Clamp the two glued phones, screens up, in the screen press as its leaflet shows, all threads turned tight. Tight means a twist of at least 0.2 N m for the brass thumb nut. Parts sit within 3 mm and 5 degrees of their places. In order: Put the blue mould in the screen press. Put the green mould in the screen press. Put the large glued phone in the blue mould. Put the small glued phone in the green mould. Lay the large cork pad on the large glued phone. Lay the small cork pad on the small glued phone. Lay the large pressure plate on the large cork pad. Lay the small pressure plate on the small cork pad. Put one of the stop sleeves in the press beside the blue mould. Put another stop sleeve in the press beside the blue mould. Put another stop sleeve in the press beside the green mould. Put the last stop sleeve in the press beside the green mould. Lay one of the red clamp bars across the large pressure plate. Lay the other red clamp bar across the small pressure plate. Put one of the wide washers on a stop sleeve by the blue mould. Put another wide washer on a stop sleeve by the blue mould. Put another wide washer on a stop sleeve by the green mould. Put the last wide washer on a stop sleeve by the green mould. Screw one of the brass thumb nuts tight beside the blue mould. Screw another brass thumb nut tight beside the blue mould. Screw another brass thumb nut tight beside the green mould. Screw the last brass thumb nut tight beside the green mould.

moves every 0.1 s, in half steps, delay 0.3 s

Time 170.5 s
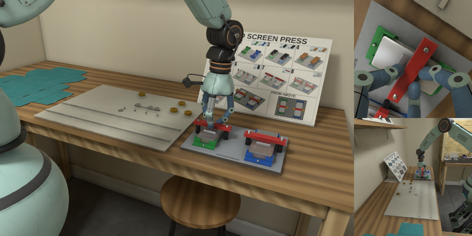C525 R529593441495600494542508591020t500478647i513510645m488510645e479471411

Rt500503499i499498499m502498499
Rt500501500i499500500m501500500
Rt500498500i502501500m498501500
Rt500496500i504502500m496502500
Rt500495499i507503500m492503500
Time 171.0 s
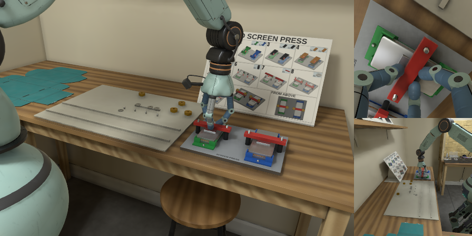C525 R529593441495600494542508591021t500477647i514510645m488510645e479471411

Ri507503501m491503501
Rt500499499i506502501m493502501
Rt500501500
R500490500m498500501
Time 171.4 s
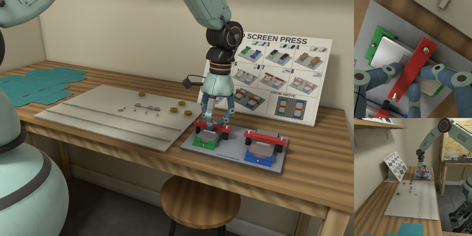C525 R529593441495600494542508591030t500473647i518512645m483512645e479471411

R500474500
R500460500
R500456500
R500466500
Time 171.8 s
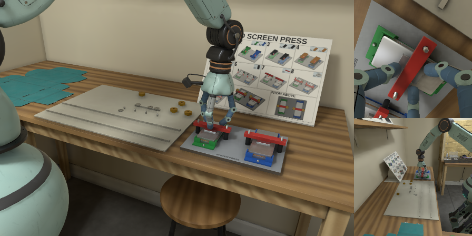C525 R529592441495600494542507591037t500473647i522513646m478513646e479471411

hold
R500498500
hold
hold
